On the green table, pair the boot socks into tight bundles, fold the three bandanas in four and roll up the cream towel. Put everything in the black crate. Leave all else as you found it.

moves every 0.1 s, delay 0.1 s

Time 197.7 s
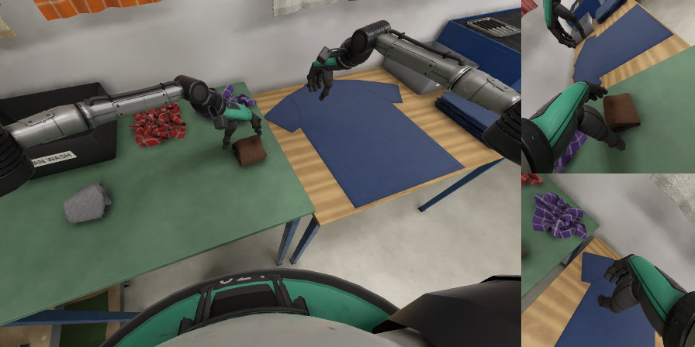C555 R544598397500600500457500590034t515522624i521572625m504571625r488572621l473574609e595545301 L488615362500600500414500449096t515512623i521394624m504394626r487393621l472397603e413546289 E491554

L510520506500511500500
L504523502501506500500
L500524500501503500500
L499524500501502500500
L500522500
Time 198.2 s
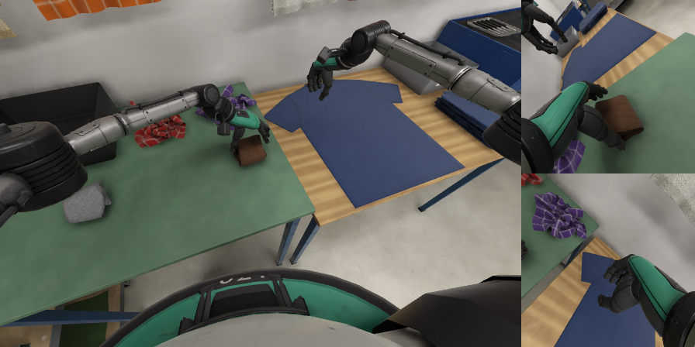C555 R544598397500600500457500590034t515522624i521572625m504571625r488572621l473574609e595545301 L492625365500600500407500464096t515512623i521394624m504394626r487393621l472397603e424554291 E491554

L500519500
L501515500500500500500e508504500
L500510500
L500505500
hold
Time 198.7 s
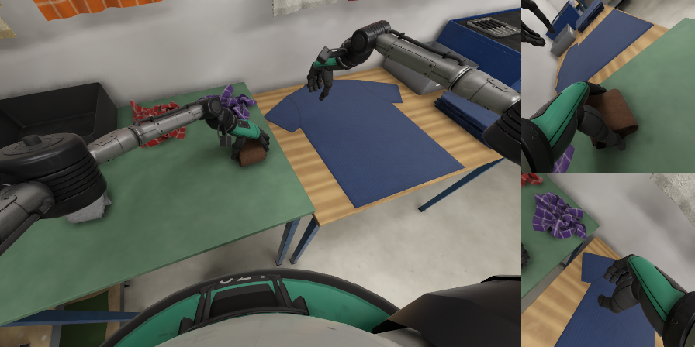C555 R544598397500600500457500590034t515522624i521572625m504571625r488572621l473574609e595545301 L492634365500600500406500465096t515512623i521394624m504394626r487393621l472397603e429558291 E491554

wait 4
L500500500
L500501500
hold
hold
hold
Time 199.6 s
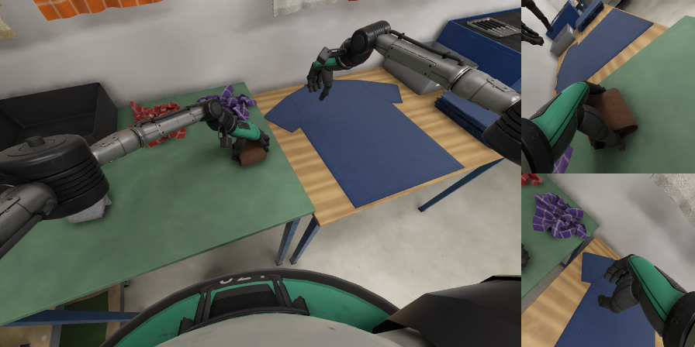C555 R544598397500600500457500590034t515522624i521572625m504571625r488572621l473574609e595545301 L492635365500600500406500465096t515512623i521394624m504394626r487393621l472397603e430558291 E491554

Lt500497501i500508501m500504499r500505500l500503502
Lt500491501i500513501m500509499r500510500l500508504
L499501500t500489501i500514501m500511500r500513500l500510505
Lt500488500i500512500m500513500r500513500l500510504
L500501499t500489500i500512500m500513500r500513500l500512502
Lt500488500i500511500m500512500r500513500l500511501
